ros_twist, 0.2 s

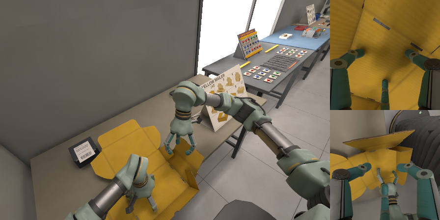R 470 -108 184, -12 26 -96, -76 59 25, 66, tips 0 -43 146, 34 20 146, -35 20 146. L 470 82 17, 0 -1 -100, 50 86 -1, 103, tips 0 59 147, 52 -30 146, -52 -30 147. Base. Camera 194 145 703, 63 -45 -64, -62 -78 -6

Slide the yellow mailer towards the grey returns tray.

right_twist: {linear: {x: 0.017, y: 0.104, z: -0.046}, angular: {x: -0.45, y: -0.28, z: 0.32}}
right_gripper: {position: 0.075}
right_thumb: {thumb_x: 0.000, thumb_y: -0.042, thumb_z: 0.009}
right_index: {index_x: 0.074, index_y: 0.042, index_z: 0.014}
right_middle: {middle_x: -0.074, middle_y: 0.042, middle_z: 0.014}
left_twist: {linear: {x: 0.021, y: 0.049, z: 0.131}, angular: {x: 0.00, y: 0.00, z: 0.00}}
left_gripper: {position: 0.110}
left_thumb: {thumb_x: 0.000, thumb_y: 0.015, thumb_z: 0.000}
left_index: {index_x: 0.014, index_y: -0.006, index_z: 0.000}
left_middle: {middle_x: -0.014, middle_y: -0.008, middle_z: 0.001}
cmd_vel: {linear: {x: 0.000, y: 0.000}, angular: {z: 0.00}}
